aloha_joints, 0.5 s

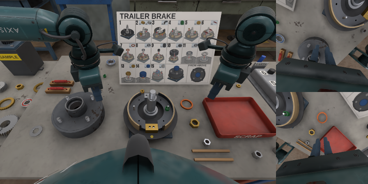R joints 115 58 -113 119 101 -83 2, 392 -241 127, -1 0 -100, 82 -57 0, 13. L joints 108 39 -105 116 -78 82 2, 388 128 127, -1 0 -100, -96 -29 1, 21. Torso joints 366. Base. Camera 108 0 452, 66 0 -75, 0 -100 0
[1.892, 0.679, -1.828, 2.029, -1.363, 1.423, 0.028, 0.19, 2.006, 1.010, -1.972, 2.072, 1.762, -1.446, 0.040, 0.12, 0.366, 0.000, 0.000, 0.000]

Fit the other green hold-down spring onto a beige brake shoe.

[1.819, 0.621, -1.849, 1.765, -1.390, 1.411, 0.017, 0.26, 1.950, 1.073, -1.991, 1.890, 1.720, -1.443, -0.004, 0.30, 0.366, 0.000, 0.000, 0.000]
